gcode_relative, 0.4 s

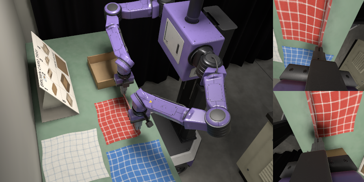R 390 31 77, 0 0 -100, 100 0 0, 3. L 391 267 78, 0 0 -100, -100 0 0, 3. Base. Camera 706 937 1185, -26 -60 -75, -94 33 7

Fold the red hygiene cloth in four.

T1 G91 G1 X42.6 Y-1.0 Z-10.7 A0.0 B0.0 C0.0 S4.8
T2 G91 G1 X43.1 Y-1.0 Z-11.3 A0.0 B0.0 C0.0 S4.8
